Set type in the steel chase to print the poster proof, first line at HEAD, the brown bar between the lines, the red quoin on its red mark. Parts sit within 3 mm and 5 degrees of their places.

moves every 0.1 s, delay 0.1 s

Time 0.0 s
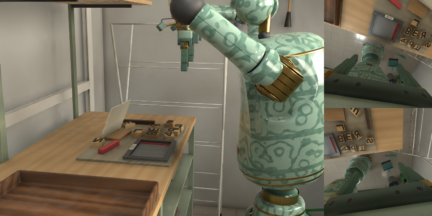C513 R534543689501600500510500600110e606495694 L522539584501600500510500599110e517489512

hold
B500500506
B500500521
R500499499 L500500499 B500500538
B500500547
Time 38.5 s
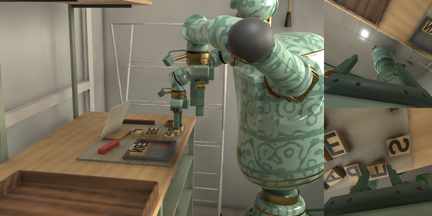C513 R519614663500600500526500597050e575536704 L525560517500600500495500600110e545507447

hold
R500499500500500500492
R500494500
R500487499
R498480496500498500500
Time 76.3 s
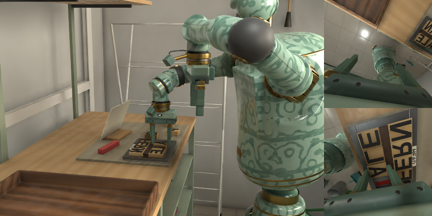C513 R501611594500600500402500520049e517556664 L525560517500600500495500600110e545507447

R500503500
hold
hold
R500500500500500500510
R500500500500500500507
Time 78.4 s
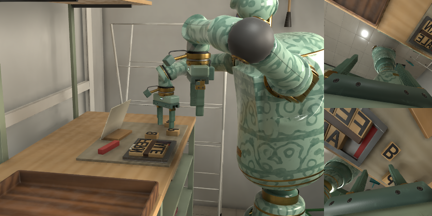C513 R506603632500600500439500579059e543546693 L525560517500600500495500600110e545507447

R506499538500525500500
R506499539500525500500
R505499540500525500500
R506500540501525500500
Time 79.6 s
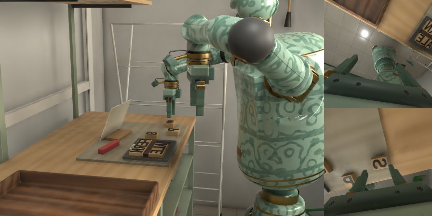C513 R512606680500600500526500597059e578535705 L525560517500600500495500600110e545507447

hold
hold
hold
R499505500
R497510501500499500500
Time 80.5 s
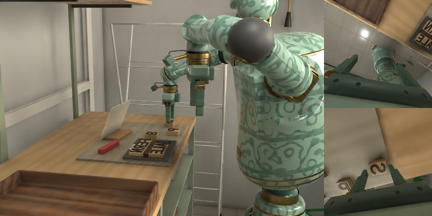C513 R511611681500600500526500596059e577536704 L525560517500600500495500600110e545507447

hold
R500501500500500500485
hold
hold
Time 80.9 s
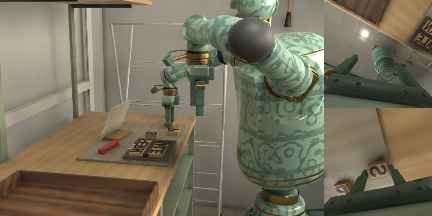C513 R510614681500600500526500596054e576536704 L525560517500600500495500600110e545507447

hold
R500498500
R501493500500500501492
R501486499500499501500
R500480492500497500500
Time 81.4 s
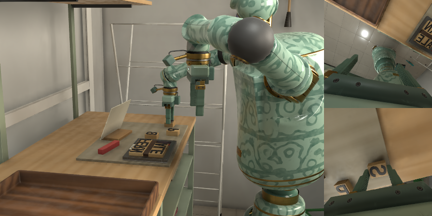C513 R511612681499600500526500597049e577536704 L525560517500600500495500600110e545507447

R499477483500493499500
R497481471500486499500
R496488460500480500500
R496493456500476500500
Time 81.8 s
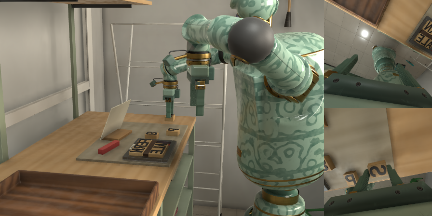C513 R510604675500600500515500599049e575536704 L525560517500600500495500600110e545507447

R496496456500474500500
R496497458499473500500
R497497459499472500500e471508492
R497498460500471499500e469507491
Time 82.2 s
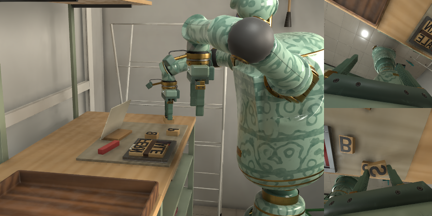C513 R508602656499600500478500598049e564540702 L525560517500600500495500600110e545507447

R497498461500471500500e468508488
R497499461500471500500e467507486
R497499461500472500500e467508484
R496499460500472500500
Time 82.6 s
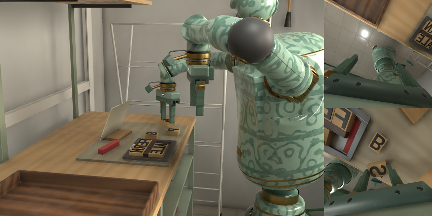C513 R507601639500600500439500579049e551543697 L525560517500600500495500600110e545507447

R496500459500472500500
R497501458500473500500
R497501458500475500500
R496503459500478500500
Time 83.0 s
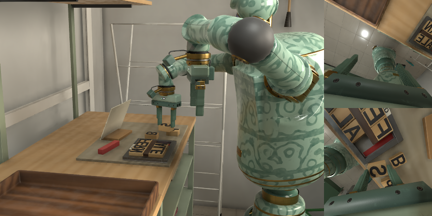C513 R506602621500600500412500548049e535547688 L525560517500600500495500600110e545507447

R496505461499481500500
R498506472499487500500
R500506484500493500500
R500504494
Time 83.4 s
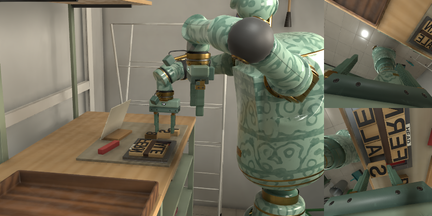C513 R504604606500600500402500522049e524551676 L525560517500600500495500600110e545507447

hold
hold
hold
R500503500500499500500
R500507500
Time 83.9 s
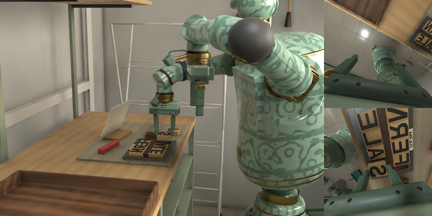C513 R504605604500600500402500520049e523552674 L525560517500600500495500600110e545507447

R500508500
R499507501
R497505501
R497504500
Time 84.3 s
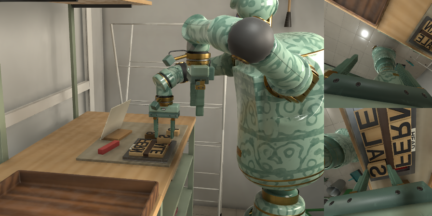C513 R504608604500600500402500519049e523554674 L525560517500600500495500600110e545507447

R498502499
R499502498
R499503498
R499505498
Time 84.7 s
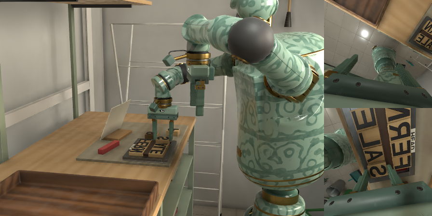C513 R503610604500600500402500519049e523555673 L525560517500600500495500600110e545507447

R499506499
R500505500
R500503500
hold
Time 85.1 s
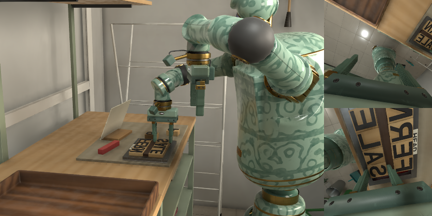C513 R503612603500600500402500519049e523557673 L526560517500600500495500600110e545507447

hold
R500500500500500501510
R500500500500500501507
hold
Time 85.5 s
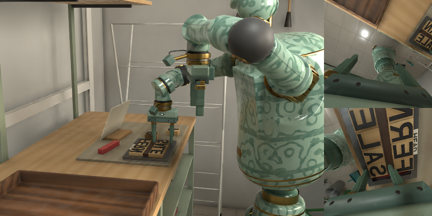C513 R503612603499600500402499519059e523557673 L525560517500600500495500600110e545507447

hold
R500499500
R500494500
R498488500
R486484499500501500500
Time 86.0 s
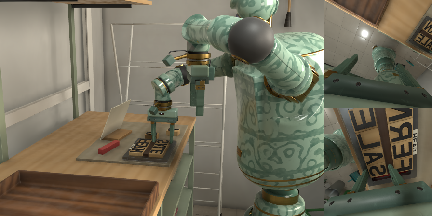C513 R502611603499600500402499519056e523556673 L525560517500600500495500600110e545507447

R471483498500503500500
R459486496500505500500
R452490496500506500487
R449493496500507500500e486500477
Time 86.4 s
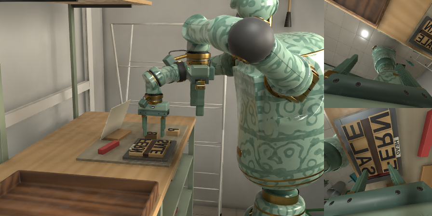C513 R491605602500600500403500523056e519552669 L525560517500600500495500600110e545507447

R449495496499507501475
R448498496500507501500
R448499496500507501500
R452501496500506501500
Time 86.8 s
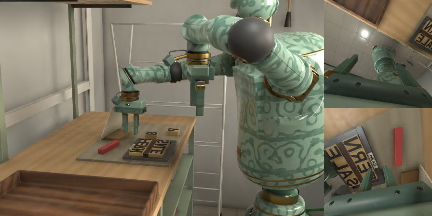C513 R470603601501600500406501533029e513552658 L525560517500600500495500600110e545507447

R459503497500505502500
R472506498500503502500
R484508499500502502500
R494506500
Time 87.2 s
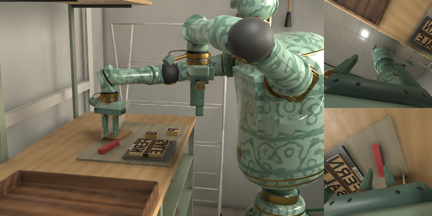C513 R452605599501600500408501540029e508552644 L525560517500600500495500600110e545507447

hold
hold
R500499500
R500500500
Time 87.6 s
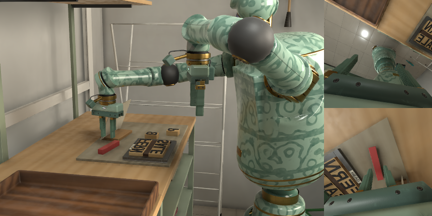C513 R451606599499600500409500540029e508552644 L525560517500600500495500600110e545507447

R501506499
R502512498
R502515499
R502514499
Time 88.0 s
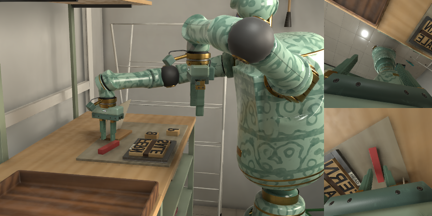C513 R451610598499600500409500540029e508554644 L525560517500600500495500600110e545507447

R501512499
R501509500
hold
R501501500500500500480
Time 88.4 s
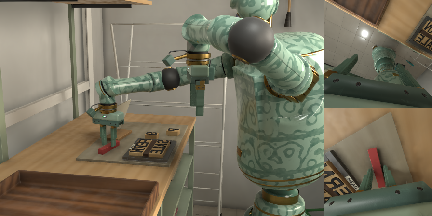C513 R451615598499600500409500541029e509556643 L525560517500600500495500600110e545507447

hold
hold
hold
R500498500
R500493500
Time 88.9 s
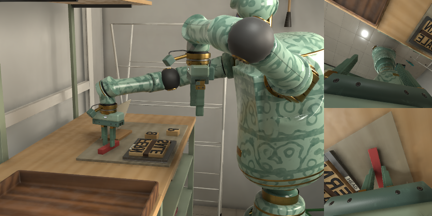C513 R451615598499600500409500541020e509557643 L525560517500600500495500600110e545507447

R501487500500501500500
R504481500500505500500
R509479501500510500500
R519484501500517500500
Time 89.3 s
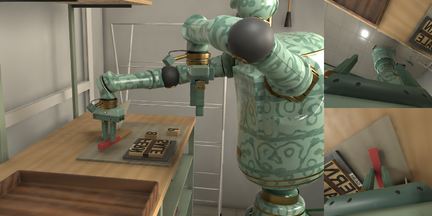C513 R452609598499600500411499545020e509554644 L525560517500600500495500600110e545507447

R530493502500524499500
R535498506500528499500
R535499509500528499500
R534500512500528499500
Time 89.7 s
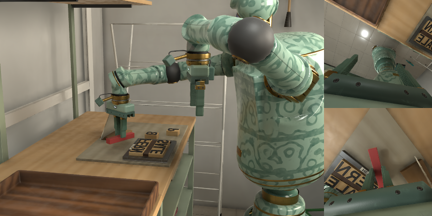C513 R464606600499600500432499573020e511551654 L525560517500600500495500600110e545507447

R534500514500528499500
R535500515499529500500
R534500515499529500500
R534500514500529499500
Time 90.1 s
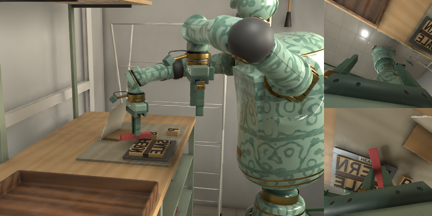C513 R479606606499600500467500595020e517549666 L525560517500600500495500600110e545507447

R534500514500528499500
R532500513500526499500
R527499512500523500500
R520500509500517500500
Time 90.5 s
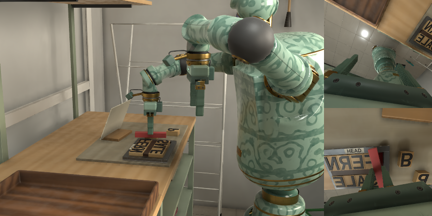C513 R492606612500600500506500600020e523545676 L525560517500600500495500600110e545507447

R512500505500511500500
R506500502500505499500
hold
hold
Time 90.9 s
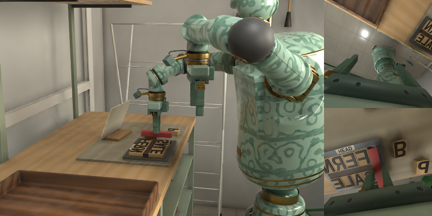C513 R497606614500600500520500598020e526544680 L525560517500600500495500600110e545507447

hold
R500502500
R500505500500499499500
R500507500
R500508499499500499500
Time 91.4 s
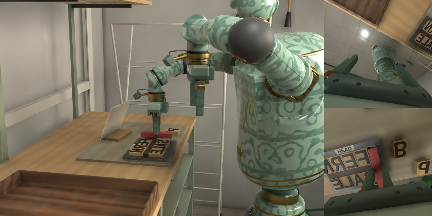C513 R496607614501600500519500598020e526545680 L525560517500600500495500600110e545507447

R500506497499500499500
R499503496499500498500
R499503497500500497500
R500503499500500497500
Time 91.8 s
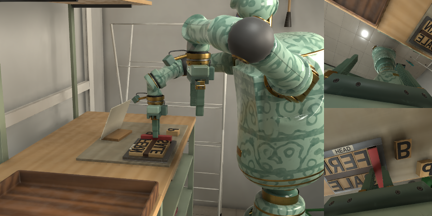C513 R496609613503600499519500598020e526546679 L525560517500600500495500600110e545507447

R499502500
R498501500
R499501500500500501500
R500501500500500503500
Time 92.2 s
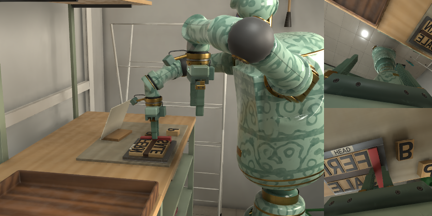C513 R495611613506600499519500598020e525547678 L525560517500600500495500600110e545507447

R501501500500500504500
R501502500501500504500
R501501500501500503500
hold
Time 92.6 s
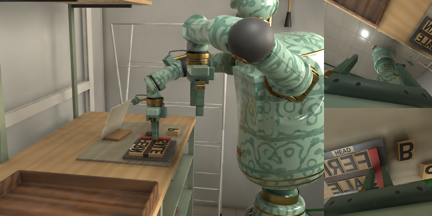C513 R495611612501600500519500598020e525548678 L525560517500600500495500600110e545507447

hold
R500501500500500500510
R500501500500500500507
hold
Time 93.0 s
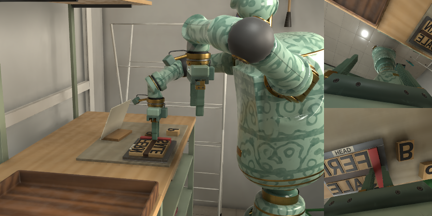C513 R495611612500600500519500598022e526548679 L525560517500600500495500600110e545507447

hold
R501498500
R501495500
R500492501
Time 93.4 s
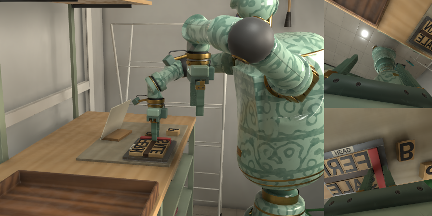C513 R496612612500600500519500598027e526548678 L525560517500600500495500600110e545507447

R501493502
R501496502
hold
hold
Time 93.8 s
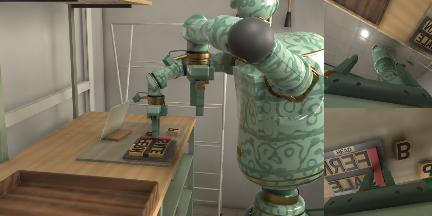C513 R496609613500600500519500598027e526546679 L525560517500600500495500600110e545507447

R501500500500500500479
hold
hold
R500499500
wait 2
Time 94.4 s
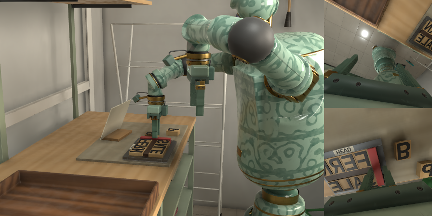C513 R496609613500600500519500598022e526546679 L525560517500600500495500600110e545507447

R501500500
R501503500
R500506500
R500509500
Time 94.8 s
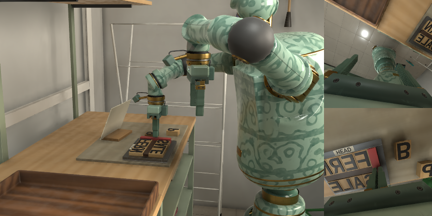C513 R496610613500600500519500598003e526547679 L525560517500600500495500600110e545507447

R501511501
R501514501
R500515501
R501514501
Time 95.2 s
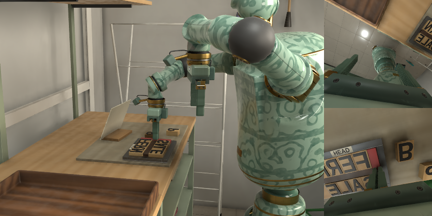C513 R496612613499600500519501598003e526548679 L526560517500600500495500600110e545507447

R501515501501500499500
hold
hold
hold
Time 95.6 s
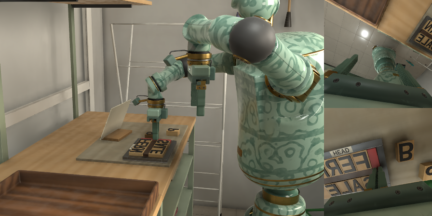C513 R496612613499600500519500598003e526548679 L526560517500600500495500600110e545507447

R501510501
R501503501
R501491502
R502477503
R503462507
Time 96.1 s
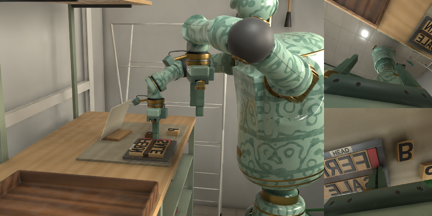C513 R496611613500600500519500598003e526547679 L525560517501600500495500600110e545507447

R504455512500500500538
R505457514
R505463513500500500540
R504473509500500500538
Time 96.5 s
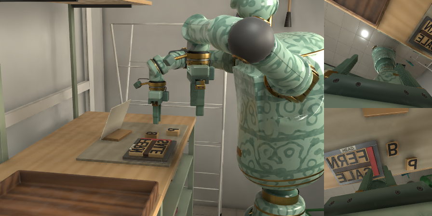C513 R497594618500600500519500598041e529538683 L525560517500600500495500600110e545507447

R502483506
R501492503
hold
hold
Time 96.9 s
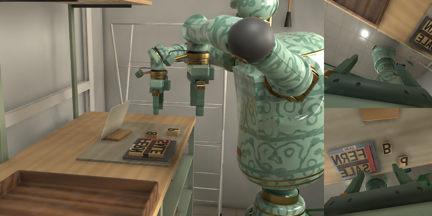C513 R498586621499600500519500598079e532533686 L525560517500600500495500600110e545507447

hold
hold
hold
hold
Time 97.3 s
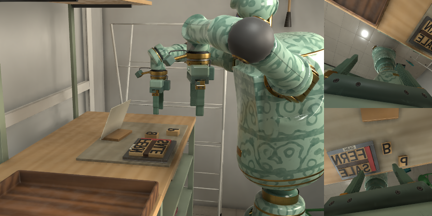C513 R498586621500600500519500598079e531533685 L525560517500600500495500600110e545507447

hold
hold
hold
hold
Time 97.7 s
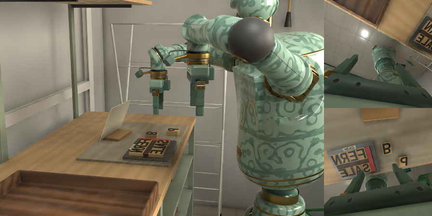C513 R498586621500600500519500598079e531533685 L525560517500600500495500600110e545507447

done
